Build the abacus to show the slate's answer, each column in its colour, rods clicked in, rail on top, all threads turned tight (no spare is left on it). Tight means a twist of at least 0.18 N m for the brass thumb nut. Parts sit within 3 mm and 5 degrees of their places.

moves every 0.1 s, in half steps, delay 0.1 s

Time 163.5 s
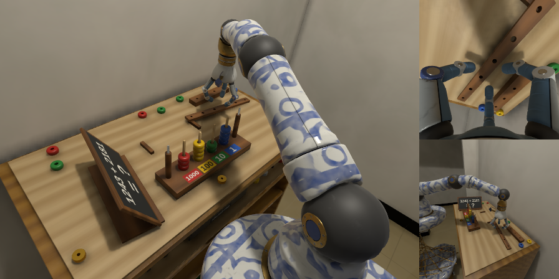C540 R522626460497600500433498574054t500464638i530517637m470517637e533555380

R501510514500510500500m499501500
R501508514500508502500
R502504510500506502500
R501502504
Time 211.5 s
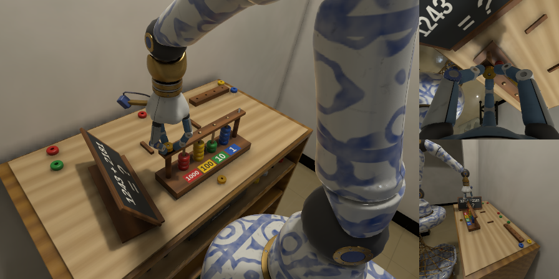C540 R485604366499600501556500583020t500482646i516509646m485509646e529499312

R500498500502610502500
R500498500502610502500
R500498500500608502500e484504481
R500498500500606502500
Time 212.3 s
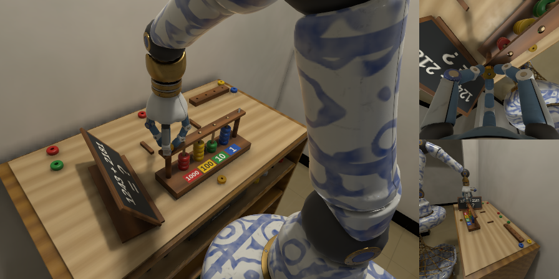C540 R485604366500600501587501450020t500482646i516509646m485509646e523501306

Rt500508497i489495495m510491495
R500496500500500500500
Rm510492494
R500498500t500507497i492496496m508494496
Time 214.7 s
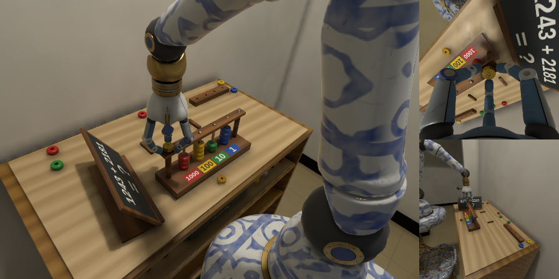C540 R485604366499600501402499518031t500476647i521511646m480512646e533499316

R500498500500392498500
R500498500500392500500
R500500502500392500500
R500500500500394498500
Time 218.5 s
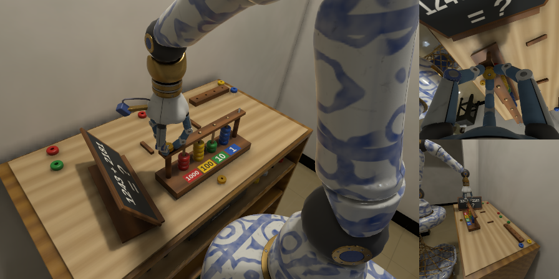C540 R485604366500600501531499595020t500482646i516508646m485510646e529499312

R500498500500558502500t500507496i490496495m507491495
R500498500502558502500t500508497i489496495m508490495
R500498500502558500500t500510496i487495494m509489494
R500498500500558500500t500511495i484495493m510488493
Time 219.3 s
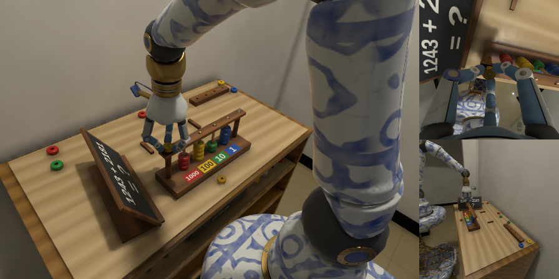C540 R485604366500600501591500541020t500482646i517505646m486511646e526500310

R502498500500558500500t500511495i482500492
R500498500500560500500
R500498500500560502500i481501492m509483492
R502498500500560502500
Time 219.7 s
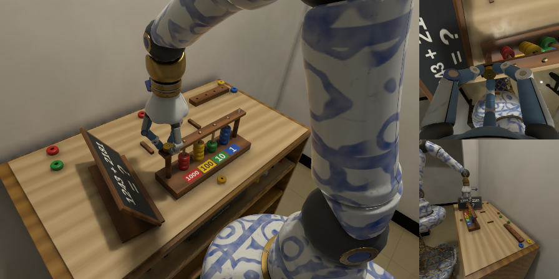C540 R485604366500600501600500499020t500482646i517505645m486512646e525500309

R500498498500556500500i482503493m508481492
R502498498502534500500i480504493m511484491
R502498500502512500500
hold
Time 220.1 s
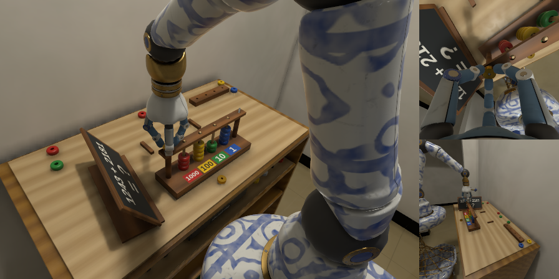C540 R485604366500600502595501468020t500482646i516509646m484508646e524501307

hold
Rt500506497i491498496m506493496
R500492500t500499500i500499500m501500500
R500472500i501500500m499500500
R502452502500496500500t500499500i501501500m498500500
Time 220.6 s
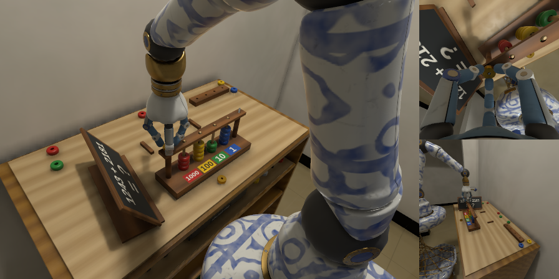C540 R485602366500600502595501468022t500481646i517509646m484509646e525500307

R513454501498474500500t500497500i503502500m496502500
R523468501498452500500t500492500i507504500m493504500
R534482505500430498500i506504500
R542492505500414498500m496503501
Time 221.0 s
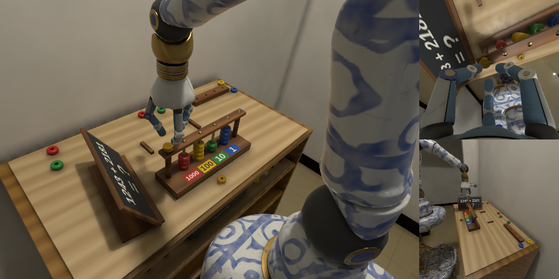C540 R490594366499600501600500501035t500474646i522512646m478512646e535497308

R544502505500408498500
R546510507500404498500
R546518507500400498500
R546524507500400498500t500499501
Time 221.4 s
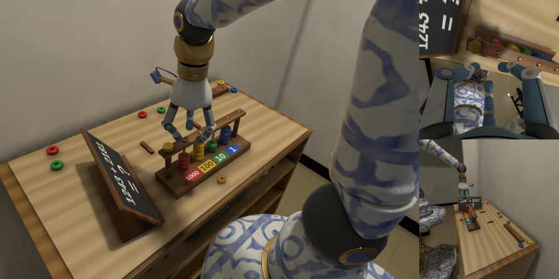C540 R499596367499600501580500560038t500473646i524513646m476513647e541496309

R546532507500402498500
R544538507500404498500
R544546507500404498500
R544554507500408498500
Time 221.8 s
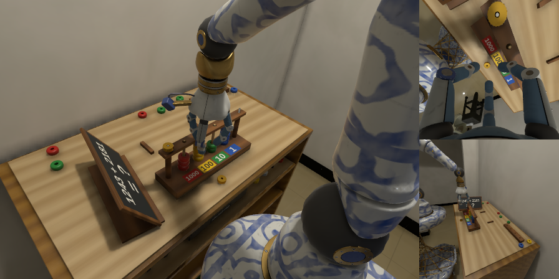C540 R510605369499600501509499600039t500472647i524513646m476513647e544496311

R542562505500412498500e462508514
R540570506500416498500
R538572504500422498500
R533566503500434498500
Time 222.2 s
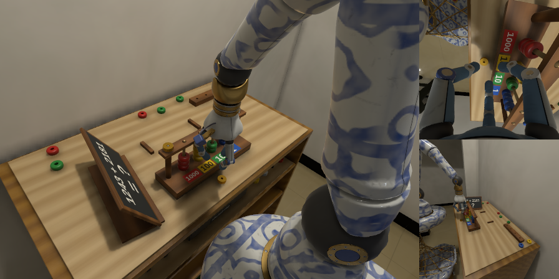C540 R518620370499600501449499586039t500472647i524513646m476513647e534498317

R523550503500450500500
R515532501500468500500
R508514500502484500500
hold
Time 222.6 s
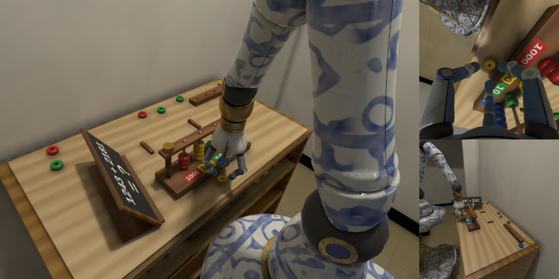C540 R522628371500600501428499569039t500472647i524513646m476513647e531500323

R500500500500500500500
hold
hold
hold
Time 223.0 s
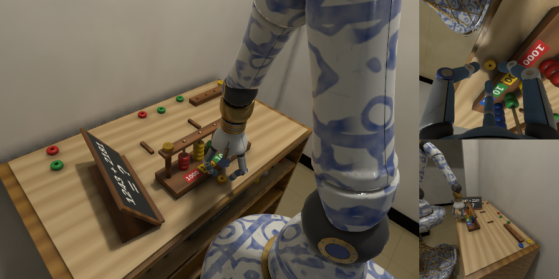C540 R522628371500600501428499569039t500472647i524513646m476513647e531500323

hold
R500518498
R500538498
R500538500
R500528500
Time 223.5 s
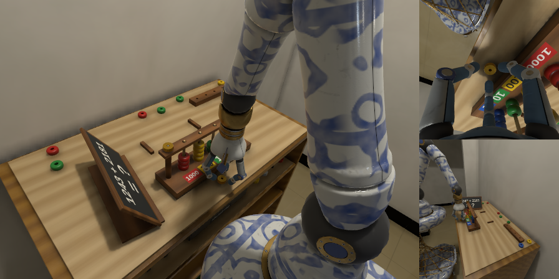C540 R522633371500600501428499569039t500472647i524513646m476513647e529502326

R500516500
R500506500
hold
hold
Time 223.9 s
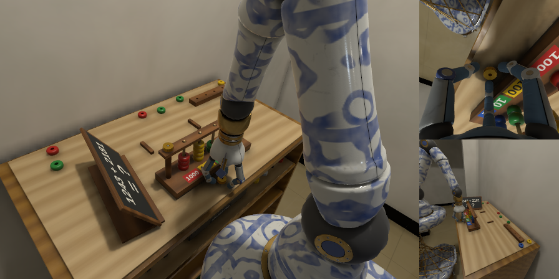C540 R522636371500600501428499569039t500472647i524513646m476513647e526504329

R500502500t500506500i496498501m505498500
hold
R500502500t500506500i496498500m505497500
Rt500506500i495497500m505497500
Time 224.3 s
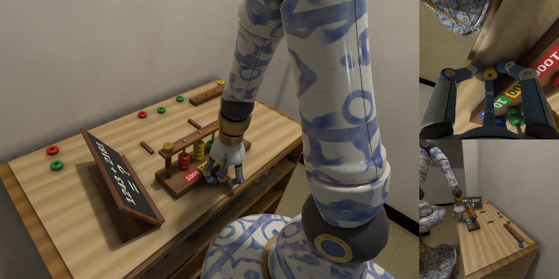C540 R522636371500600501428499569031t500477647i521512647m480512647e526504329

Rt500506500i495497500m505497500
Rt500506500i495497500m505497500
Rt500502499i498499499m502499499
Rt500506497i492496496m508495496
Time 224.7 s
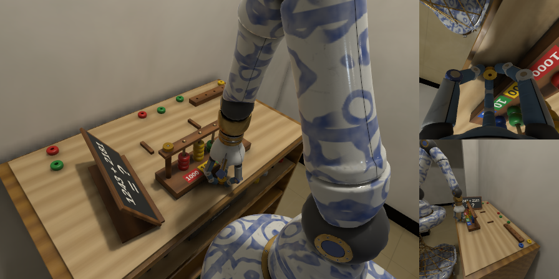C540 R522636371500600501428499569023t500483648i518510648m483510648e526504329

Rt500510494i486492492m514492492
Rt500513493i482490490m518490489
Rm518490490
hold
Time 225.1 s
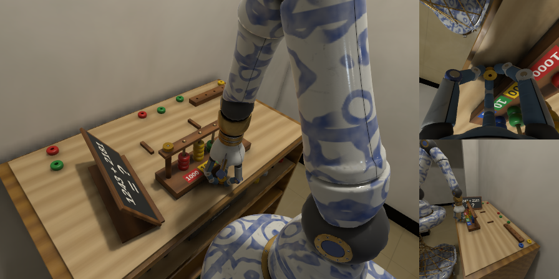C540 R522637371500600501428499569020t500484646i517509646m484509646e526504329

Rt500512495i482492491m517490491
hold
R500496500
R500476500500498500500
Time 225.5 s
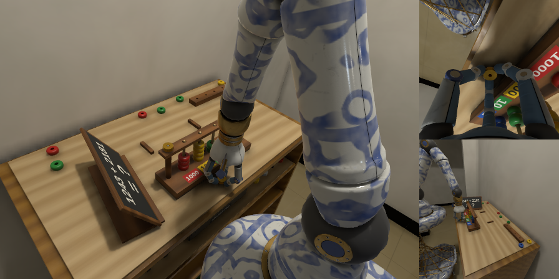C540 R522637371500600501428499569020t500484646i517509646m484509647e526504330

R501452504500494500500
R503436516500476500500
R506430529500456500500
R509426541500438498500
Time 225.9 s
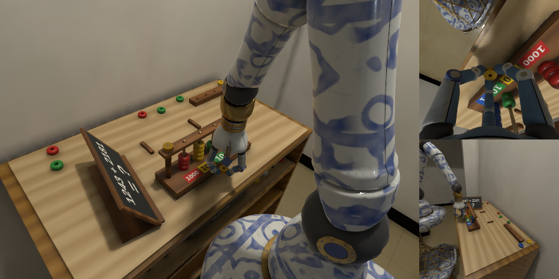C540 R523624374499600502417498555020t500484646i517509646m484509647e535499322

R512426549500424498500
R514430554498416498500
R514436558498412498500e508500507
R513446561500408498500
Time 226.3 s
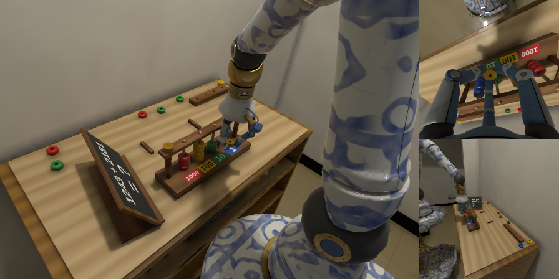C540 R526610384499600501400499505020t500484646i517509646m484509647e540498321

R513456561500406500500
R515464562500404500500
R515472562500402500500
R515478562500400500500
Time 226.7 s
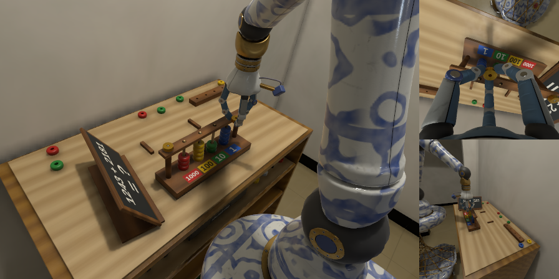C540 R529600397500600501421500438020t500484646i517509646m484509647e540499326

R515482562500402500500
R514486558502410500500
R512490549502422500500
R509494533500444500500e518510527
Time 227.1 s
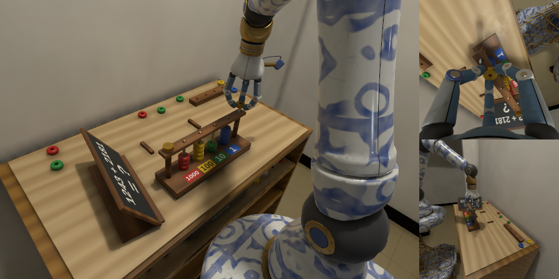C540 R532596410500600501480501402020t500484646i517509646m484509647e540502335

R504496520500466502500e537504521
R502496512502484502500e533500511
hold
hold
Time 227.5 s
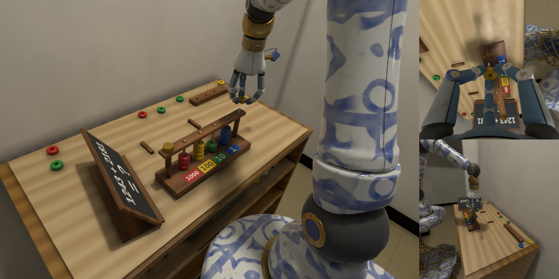C540 R533595414500600501503501400020t500484646i517509646m484509647e546504340

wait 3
Ri482493491m518491490
hold
hold
R500512500498500502500
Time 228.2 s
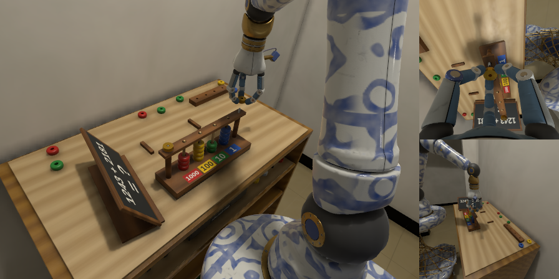C540 R533595414500600501503501400020t500484646i517510646m484510647e546504340

R500522502496500503500
R500522502
R500516500
R500512500
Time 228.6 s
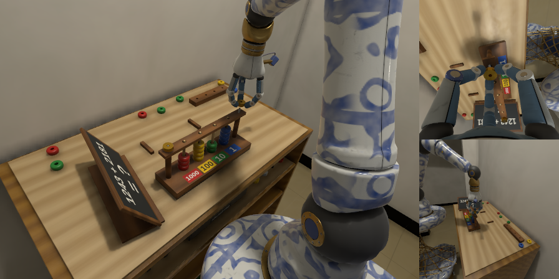C540 R533600414499600500503500400020t500484646i516510646m484510647e546505342

R500510500
R500510500
R500508500
R500508500
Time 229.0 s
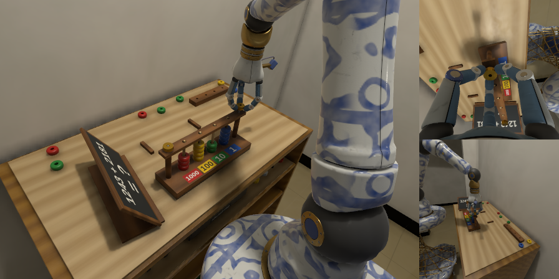C540 R533602415499600500503500400020t500484646i516510646m484510647e545506343

R500508500
R500506500
hold
hold
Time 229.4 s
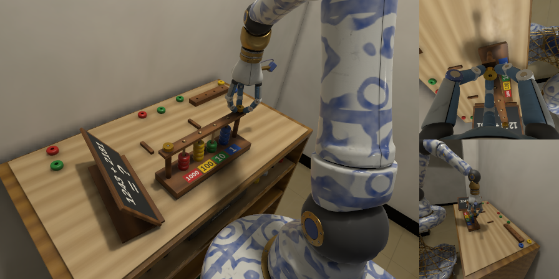C540 R533603415499600500503500400020t500484646i516510646m484510647e545506344

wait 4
R502500500500522500500
R502500500500550500500i483491491
R502500498500578500500
R502500498500598500500
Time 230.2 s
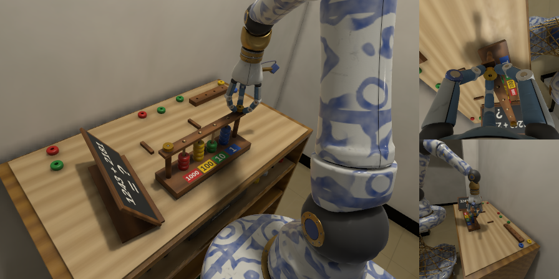C540 R533603415498600500485500401020t500484646i517510646m484510647e545506343

R504500497500608500500
R504500497500610500500
R502500498500610500500
R502500498500610500500
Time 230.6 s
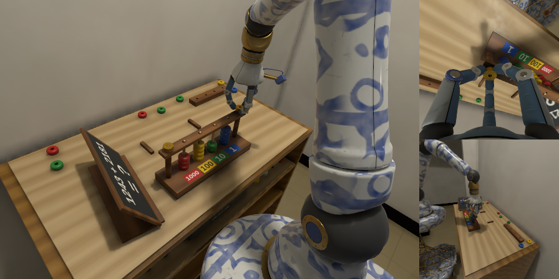C540 R533603414498600502419499441020t500484646i517509646m484510646e542505342

R502500498500610500500
R502500498500610500500
R502500498500610500500
R500500498500608500500i482493491m517489490
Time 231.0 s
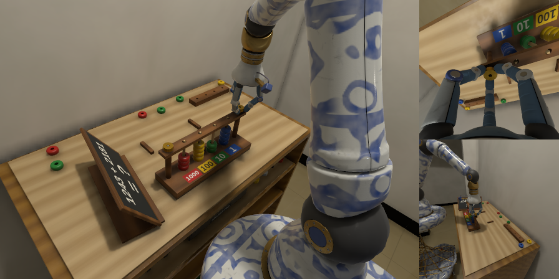C540 R534603414499600503402498520020t500484646i517509646m485511646e538506340

R500500498500610500500
R500500498500610500500
R498498498500610500500
R498498500502610500500
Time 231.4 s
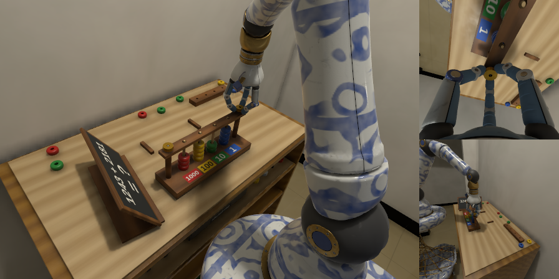C540 R533604414500600502449498586020t500485646i517510646m485511646e533506340

R500500500502610500500
R498498500502610500500
R498498502500608500500
R500498502502608502500t500511494i481493490m516488490e464516502
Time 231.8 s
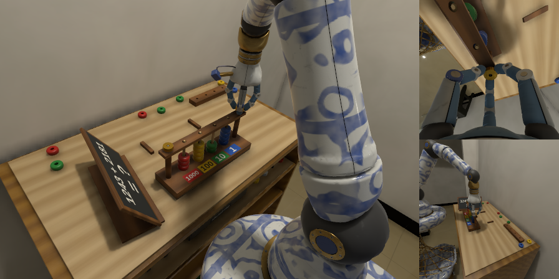C540 R533604413502600501539498592020t500484646i517510646m485510646e526509339

R500498502502610502500
R500498502502612500500
R500498502502610500500
R500498502502608500500i482494491
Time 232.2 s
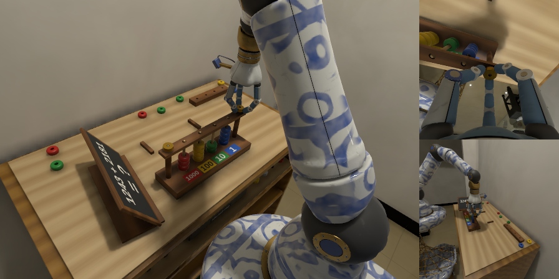C540 R533604414502600500594499533020t500483646i517509646m484509646e518513339

R500498502500608500500
R502498502500610502500
R502498502502610502500
R502498502502608500500e462530504
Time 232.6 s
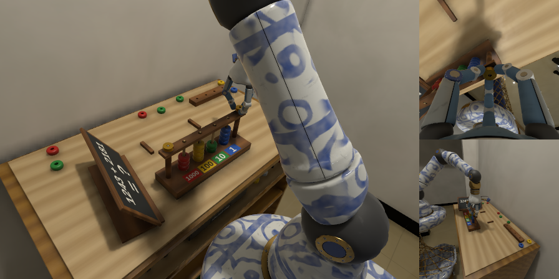C540 R532604414500600499593500462020t500483646i516510646m484509646e513517340

R502498502500598500500
R502498502500582500500
R502498502502548500500m518491490
hold
